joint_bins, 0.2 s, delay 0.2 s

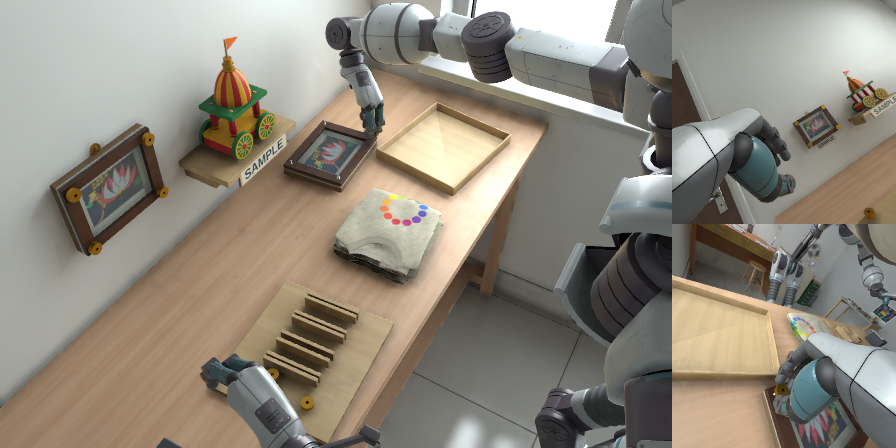R joints 99 26 -106 20 126 -104 -148, 802 -426 67, 0 -1 -100, -77 64 -1, 16, tips 22 41 153, 34 77 155, 9 76 153. L joints 122 112 -130 129 -81 -20 151, 534 472 247, 75 -15 -64, -63 13 -77, 24, tips 21 -35 153, 30 -80 155, 6 -80 155. Torso joints 490. Base. Camera 115 820 1112, 38 -60 -71, -85 -53 -1

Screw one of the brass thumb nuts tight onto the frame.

127 140 135 145 133 142 155 1 128 128 128 128 127 128 128 128 128 128 128 128 128 128 128 128 52 128 128 128 128 128 128 128 128 128 128 128 128 128
